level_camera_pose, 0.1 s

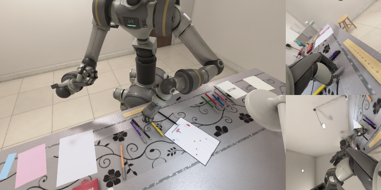R -246 348 564, 44 -83 33, 86 29 -42, 26, tips 13 20 104, 20 59 105, 5 59 105, -8 33 56, -18 33 50. L 17 586 461, 3 100 2, 85 -3 52, 7, tips 13 -27 104, 20 -47 106, 5 -47 105, -9 -35 51, -18 -34 47. Camera 605, -1 67 74, 100 2 0
R438587391544417533586529458026t500500500i500500500m500500500r500500500l500500500 L504646365503600502585497552007t500500500i500500500m500500500r500500500l500500500

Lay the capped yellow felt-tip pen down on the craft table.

R438587391544417533586529458027 L504648365503600502585496552000t500495498i500503499m500503499
